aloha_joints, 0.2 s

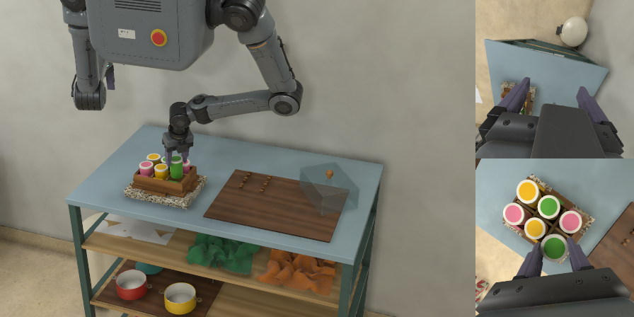R joints 24 21 -96 102 -17 -66 -110, 193 46 157, 22 21 -95, 70 -71 0, 48. L joints -2 3 22 105 14 -105 57, 386 417 277, 1 -1 -100, 100 3 1, 94. Torso joints 771. Base. Camera -1598 -791 1288, 82 28 -50, 32 -95 0
[-0.026, 0.045, 0.378, 1.833, 0.242, -1.831, 0.993, 1.00, 0.411, 0.375, -1.681, 1.774, -0.288, -1.150, -1.927, 0.51, 0.771, 0.000, 0.000, 0.000]

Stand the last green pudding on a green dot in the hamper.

[-0.026, 0.045, 0.378, 1.833, 0.242, -1.831, 0.992, 1.00, 0.418, 0.366, -1.702, 1.747, -0.267, -1.132, -1.929, 0.49, 0.771, 0.000, 0.000, 0.000]
